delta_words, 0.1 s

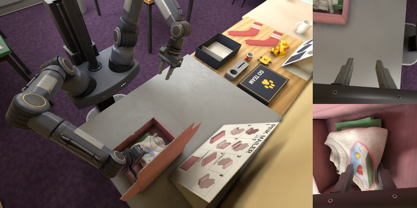R -50 774 221, 40 84 37, -61 54 -57, 42. L 49 611 581, -27 93 -26, -69 0 73, 42. Base. Camera 832, 1 83 55, 100 -2 0

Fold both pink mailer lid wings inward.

R left 7 up 11 near 7 tipaway 1 tipright 1 L right 0
